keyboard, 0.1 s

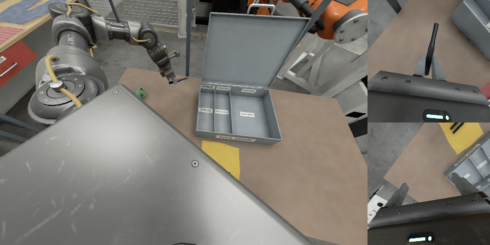R 445 243 17, 0 100 0, -74 0 67, 110. L -57 554 586, 32 94 12, 34 0 -94, 16. Base. Head 42 62. Camera 1485, 0 88 47, 100 0 0

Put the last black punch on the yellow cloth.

L> r1 s8 q4 x6
